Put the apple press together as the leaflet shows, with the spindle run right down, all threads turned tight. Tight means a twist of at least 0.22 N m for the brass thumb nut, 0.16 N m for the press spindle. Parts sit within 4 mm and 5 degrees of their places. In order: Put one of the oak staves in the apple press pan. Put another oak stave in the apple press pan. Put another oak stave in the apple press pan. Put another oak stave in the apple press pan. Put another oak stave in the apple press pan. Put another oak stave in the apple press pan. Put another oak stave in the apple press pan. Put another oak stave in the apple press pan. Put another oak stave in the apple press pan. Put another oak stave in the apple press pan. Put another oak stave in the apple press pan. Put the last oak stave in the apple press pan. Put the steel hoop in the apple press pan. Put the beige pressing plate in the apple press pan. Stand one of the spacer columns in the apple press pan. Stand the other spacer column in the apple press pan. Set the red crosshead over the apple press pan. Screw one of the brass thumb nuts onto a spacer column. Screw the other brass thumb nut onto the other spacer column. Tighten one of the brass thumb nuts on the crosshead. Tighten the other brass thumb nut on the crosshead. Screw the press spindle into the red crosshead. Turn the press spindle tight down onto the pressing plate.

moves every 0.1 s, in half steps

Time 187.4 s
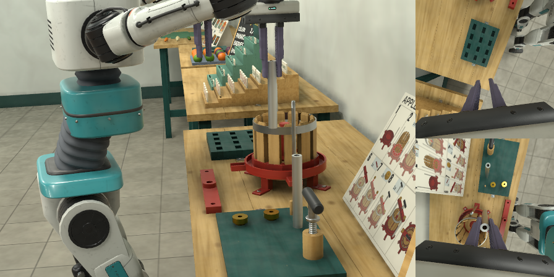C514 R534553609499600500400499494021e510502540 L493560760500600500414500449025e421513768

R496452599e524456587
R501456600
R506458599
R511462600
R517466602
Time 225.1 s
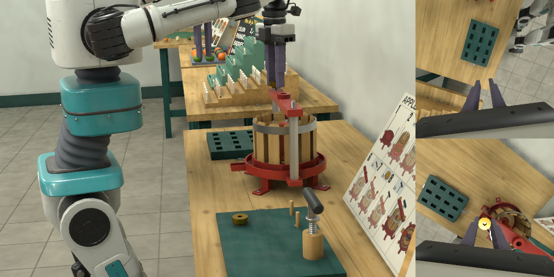C514 R544572672500600500540500408033e517508602 L493560760500600500414500449025e421513768

R501504502500602500500
R499504503500602500500e498492504
R499504503500602500500
R499504503500602500500
R499504503500604500500e499492506
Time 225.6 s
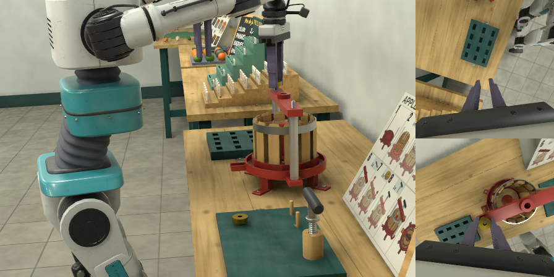C514 R544573672500600500446500416033e516506602 L493560760500600500414500449025e421513768

R501504504500604500500
R501504504500602500500
R502504503500602500500e496490505
R502504503500602500500
R502504503500602500500
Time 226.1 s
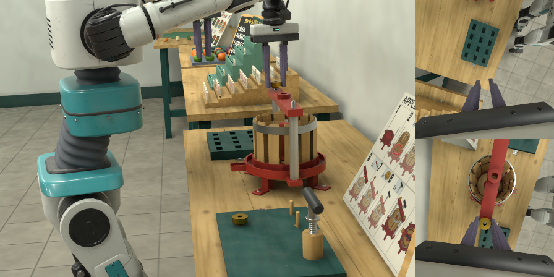C514 R543573671500600500401500489033e516503602 L493560760500600500414500449025e421513768

R503504505500602500500e495490503
R503504505500602500500
R505504504500602500500
R505504504500604500500e494490502
R505504504500604500500
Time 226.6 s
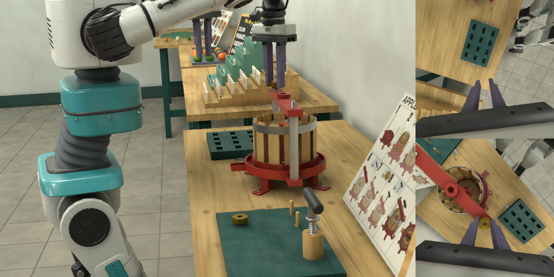C514 R543573672500600500443500582033e515501602 L493560760500600500414500449025e421513768

R504504502502602499500e495486503
R504504502502602499500
R506504501500604500500
R506504501502604499500e494486506
R506504501502602499500
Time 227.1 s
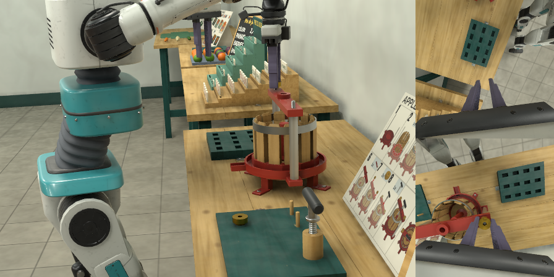C514 R543573672500600500537500593033e513497604 L493560760500600500414500449025e421513768

R504504499500602500500
R504504499500602500500
R503504501501604497500e492484506
R503504501499604498500
R503504501500594500500
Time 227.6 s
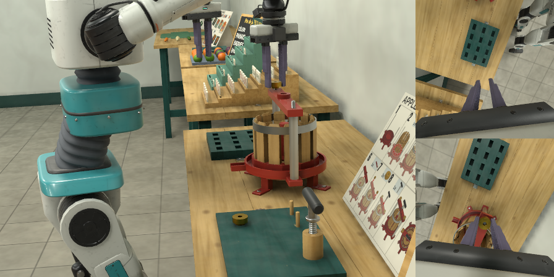C514 R543573672500600500598500521033e511494605 L493560760500600500414500449025e421513768

R502504499500558500500e493490504
hold
hold
R502504499500500500500
hold
R502504499500500500523
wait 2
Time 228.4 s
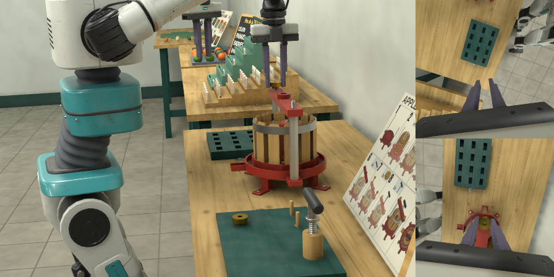C514 R543573672500600500600500504033e510493606 L493560760500600500414500449025e421513768

hold
hold
hold
R500498500
R500486500
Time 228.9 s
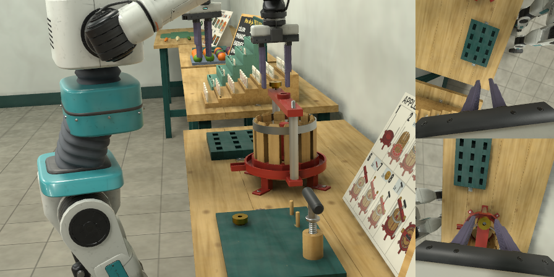C514 R543573672500600500600500504056e511493606 L493560760500600500414500449025e421513768

R499472498500498500500
R487460484500488500500
R476456468500478500500
R467464450500468500500
R456478438500458500500
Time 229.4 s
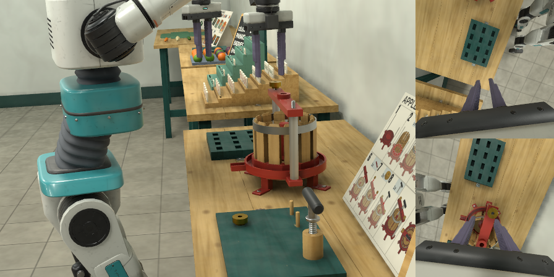C514 R538563663501600500597499524056e510485596 L493560760500600500414500449025e421513768

R450488425500448500500e499464412
R446496416498442501500
R449510409498438501500
R457526406498436501500
R467538407498436501500
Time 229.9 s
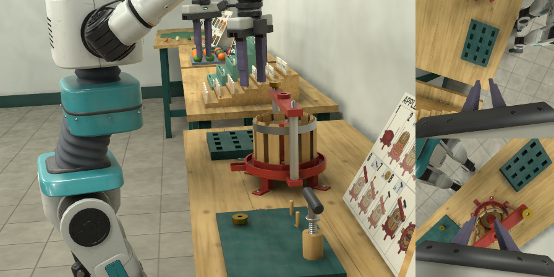C514 R524566640502600501568498573056e510481570 L493560760500600500414500449025e421513768

R472548408497436502500e499526415
R475554408497438502500e496532418
R479558411498440501500e494538418
R483562413498440501500e490542423
R485564416498442501500
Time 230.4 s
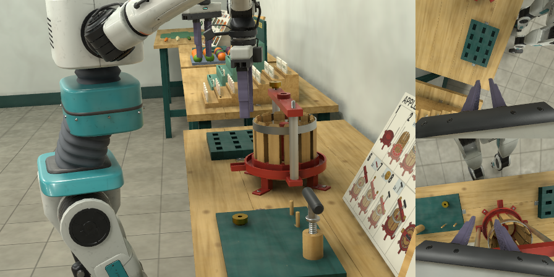C514 R519580617501600501521499598056e508490545 L493560760500600500414500449025e421513768

R486566418498442501500
R486566418498442501500e476566425
R485564416498442501500e467578421
R487564415497442499500e456576423
R488566417499442498500e444572427
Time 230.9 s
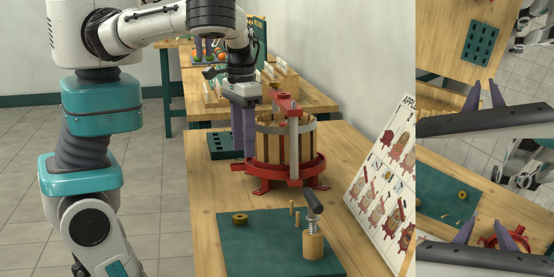C514 R514600592500600501460499592056e499510523 L493560760500600500414500449025e421513768

R488564417499442498500e436560437
R488564417499440498500e431552443
R487564420498442501500e431542450
R488560424498446501500e432528463
R489552433499452498500
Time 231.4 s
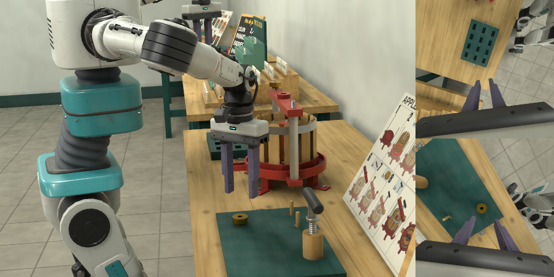C514 R511617570499600501419499558056e480523508 L493560760500600500414500449025e421513768

R491538451499466498500
R496522469500478500500
R498510487
hold
R500500500
hold
R500502500
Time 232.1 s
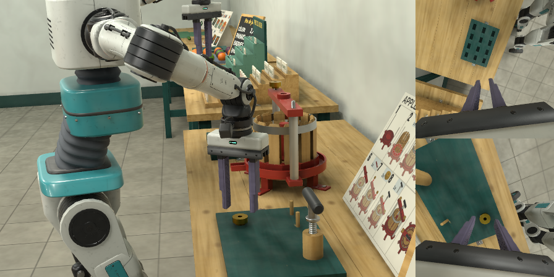C514 R510622564500600501411499546056e473525505 L493560760500600500414500449025e421513768

R500508500
R499516498497500499500
R499526498
R500532500
R499528498
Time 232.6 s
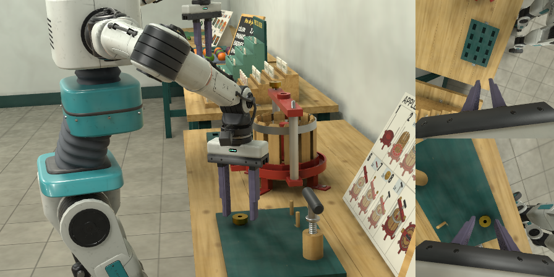C514 R510627564500600500411500546056e477525506 L493560760500600500414500449025e421513768

R500518500
R500508500
hold
R500500500
hold
R500500500500500500460 L500500500500500500523
R500500500500500500460
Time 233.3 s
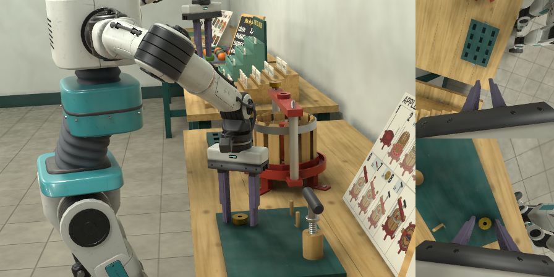C514 R510630564500600500411500546056e478525507 L493560760500600500414500449025e421513768

R500500500500500500460
R500500500500500500460
R500500500500500500466
hold
R500498500 L502500499500498500500
R500486500 L505500489500492500500
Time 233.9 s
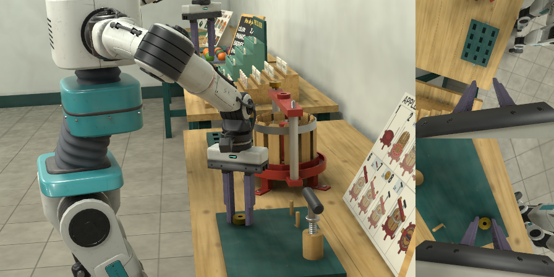C514 R510630564500600500411500546034e478525507 L493560760500600500414500449048e421513768

R501470502500498500500 L512502478500482500500
R506444506500488500500 L525502457500464500500
R511420512500476500500 L536504438500446500500e541486490
R520412523500456500500 L544506425500434500500e552482485
R528412534500436500500 L548504417499428498500
